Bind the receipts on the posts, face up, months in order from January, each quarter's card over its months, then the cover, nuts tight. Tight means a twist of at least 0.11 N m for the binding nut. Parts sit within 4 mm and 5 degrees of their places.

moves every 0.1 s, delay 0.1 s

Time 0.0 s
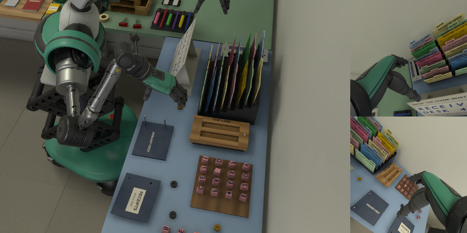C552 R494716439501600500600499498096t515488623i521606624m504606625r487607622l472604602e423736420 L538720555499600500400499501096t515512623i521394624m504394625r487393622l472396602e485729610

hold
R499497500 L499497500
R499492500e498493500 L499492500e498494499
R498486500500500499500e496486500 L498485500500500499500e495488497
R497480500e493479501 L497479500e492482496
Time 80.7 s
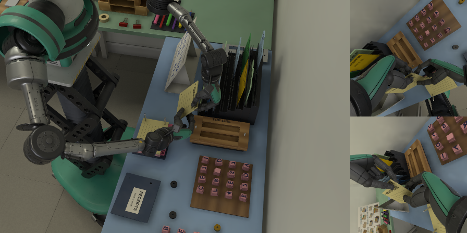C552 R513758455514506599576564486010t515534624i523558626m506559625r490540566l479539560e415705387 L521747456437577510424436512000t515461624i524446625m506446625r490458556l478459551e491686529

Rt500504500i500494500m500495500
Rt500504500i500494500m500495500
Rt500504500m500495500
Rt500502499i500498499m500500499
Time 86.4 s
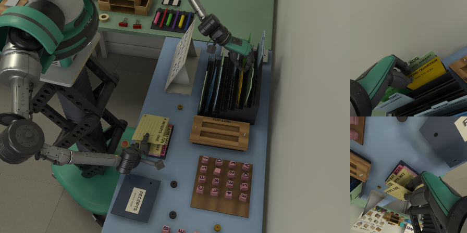C552 R478775439522514597494599487000t515538624i523553625m506554625r490543556l478542551e405689379 L568745501521598496404521519000t515460624i523447625m506447625r490460564l479461557e492685582

R501506502495500501500t500503499i500498499m500499499 L502476499502500511500r500500497
R501505502495500501500t500499500i500501500m500501500 L502466499503500514500l500500498
R501503502t500498500i500501500m500501500 L501456500502500511500r500500497l500500498
R500501500t500498500i500502500m500502500 L498451499501500506500e503477496
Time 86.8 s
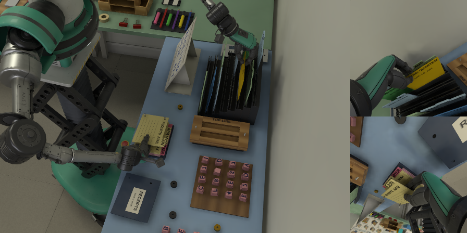C552 R478778439522520595493598481003t514537624i524554625m506555625r490543556l478542551e407689379 L568732501505600499402505520000t515460624i523447625m506448625r490460560l479460554e494679579

R497500492t500498500i500503500m500502500 L491456493502500507500r500499497l500499498e503478492
R496498483t500495500i500507500m500506500r500499501l500499501 L483466485502500511500
R496491478500500499500t501494500i500508500m500507500r500497503l501497503 L477482478503500515500
R499483479500499497500r500498506l500499504 L474494474503499517500r500499498l500499498
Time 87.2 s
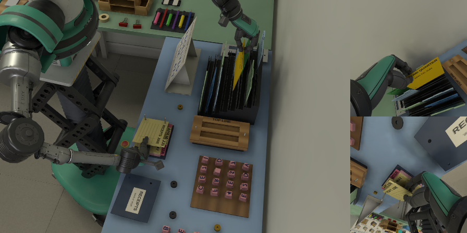C552 R477776434522521595493598481014t515532624i524561625m506561625r490541557l478540552e404688379 L561718496491600501402491519000t515460624i523447625m506448625r490459558l478459552e496672573

R509481490500498491500i500503500m500503500l500499503 L472503473504499518500
R519484503500498485500r500500503l501500505 L471507475504499518500
R524488511501497481500r500500502 L469514477503499518500
R525490511501497480500r500500502l501500504 L468521479503499518500
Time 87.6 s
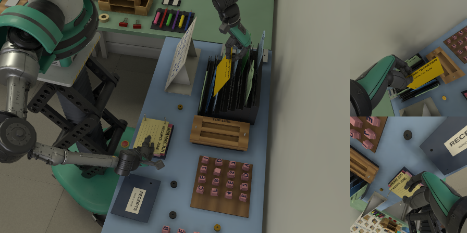C552 R483770433522516596512597481019t515530624i524564625m506564625r490540563l479539557e402687378 L548721485466594506408465517000t515460624i523447625m506448624r490458556l478458551e498672561

R524490511501498481500r500500502l500500502 L468530482503500516500e500511480
R524490510500498481500r500500502 L468536485503500515500
R524490511500498481500r500500502 L469540489502499513500
R525490510500498481500 L470540491502499512500
